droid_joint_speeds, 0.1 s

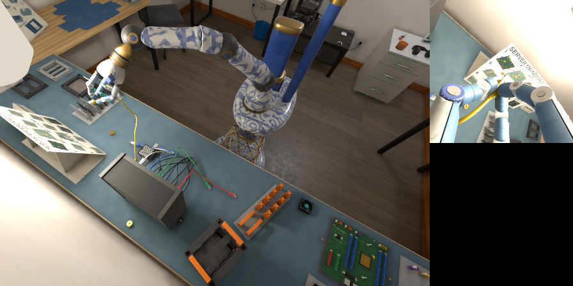R joints 39 41 -16 45 37 50 25, 633 -485 407, 71 -31 -63, -7 -92 38, 5, tips 0 -14 146, 3 2 141, -12 7 146. Torso joints 514. Base. Camera 915 91 953, -49 -18 -85, -44 89 7

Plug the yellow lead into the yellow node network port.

[0.08, -0.38, 0.04, 0.14, -0.02, 0.38, -0.12, 1.00, 0.000, 0.011, -0.008, -0.012, -0.010, -0.007, 0.009, -0.010, -0.019, 0.000, 0.000, 0.000, 0.00]
